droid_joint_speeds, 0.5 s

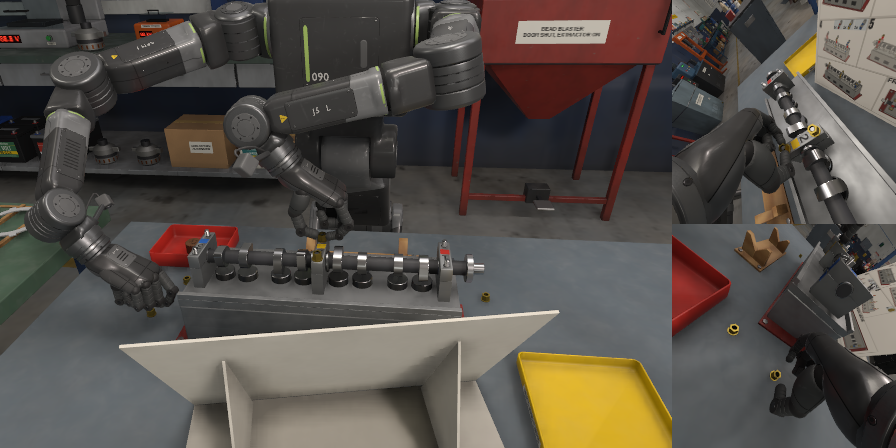R joints 73 55 -101 72 131 -57 -94, 451 -311 20, 0 1 -100, 0 100 1, 23, tips 16 21 106, 17 73 108, 7 43 74, -10 40 66, -22 39 59. L joints 90 -1 -102 81 87 -115 172, 414 8 159, 0 0 -100, 0 -100 0, 2, tips 18 -34 105, 19 -58 107, 6 -44 73, -10 -40 65, -21 -40 59. Torso joints 343. Base. Camera 1079 127 582, -86 -13 -50, -13 99 -2

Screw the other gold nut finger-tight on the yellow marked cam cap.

[0.00, 0.00, 0.00, 0.00, 0.00, 0.00, 0.00, 0.76, 0.000, 0.000, 0.000, 0.000, 0.000, 0.000, 0.000, 0.000, 0.000, 0.000, 0.000, 0.000, 0.000, 0.000, 0.000, 0.17, 0.16, -0.18, 0.57, -0.44, 0.34, -0.75, 1.00, 0.001, -0.012, -0.006, 0.002, 0.012, -0.006, 0.000, 0.000, -0.008, 0.000, 0.001, -0.008, -0.001, 0.000, -0.005, 0.001, 0.000, 0.000, 0.000]
